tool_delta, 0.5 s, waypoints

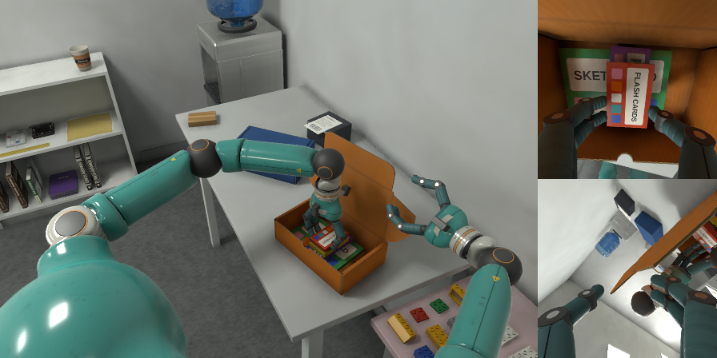R 273 610 704, -48 1 88, -59 74 -33, 63, tips 0 -41 146, 12 39 147, -12 40 146. L 109 794 765, 0 100 1, 63 1 -78, 52, tips 0 35 145, 12 -33 146, -12 -33 146. Base. Camera 855, -3 62 79, 100 4 0

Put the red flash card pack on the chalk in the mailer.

R499500500500500500501t500500500i500501500m500500501 L499499506500500500509t500505500i500495500m500495500 B500500500
